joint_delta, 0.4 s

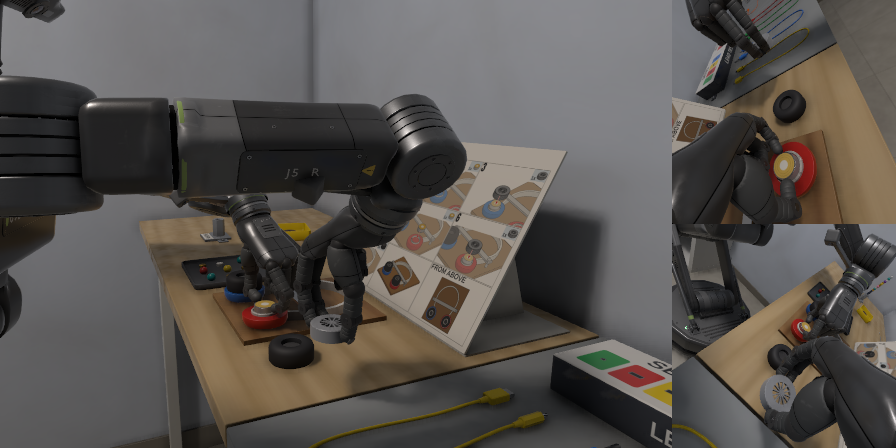R joints 109 46 -102 59 134 -99 -104, 534 -319 90, 0 0 -100, -48 88 0, 40, tips 15 18 124, 23 73 125, 6 73 125, -10 43 56, -22 42 51. L joints 80 11 -73 100 56 -73 28, 466 -116 28, -1 0 -100, -57 82 0, 20, tips 16 -22 106, 17 -70 108, 6 -45 63, -10 -43 56, -22 -42 51. Torso joints 183. Base. Camera 461 -853 315, 14 97 -21, 99 -14 0

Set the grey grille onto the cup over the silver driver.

R500500500500500500500485t503535490i499482495m500483493r500500500l500500500 L500500500500500500500505t499504500i499494499m500501509r500503506l501502506 B500500500
